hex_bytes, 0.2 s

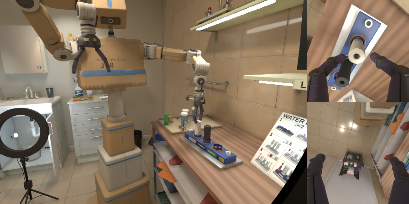R -273 14 748, 0 100 0, 86 0 52, 126, tips 0 -74 146, 0 74 147. L 265 330 955, 0 100 0, 62 0 79, 48, tips 0 33 146, 0 -32 146. Base. Camera 1286, 0 22 98, 100 2 0

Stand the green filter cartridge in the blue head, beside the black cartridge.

8058037FE8008008000008008008008008008007F87F770E8008008009D8800800800800800800800800800
